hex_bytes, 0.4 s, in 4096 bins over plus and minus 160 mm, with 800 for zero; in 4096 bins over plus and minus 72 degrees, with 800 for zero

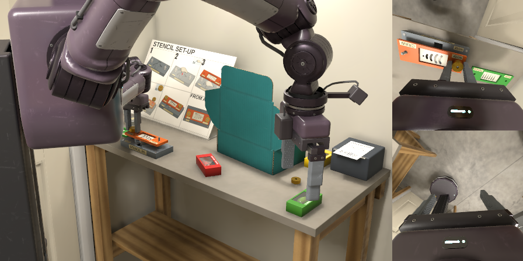R 173 431 842, 0 100 0, 19 0 -98, 110. L -217 693 1723, 0 100 0, -85 0 53, 27. Base. Camera 753, 0 38 93, 100 1 0

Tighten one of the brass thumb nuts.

8008008008008008000007FF7FA808800805C86FFF800800800
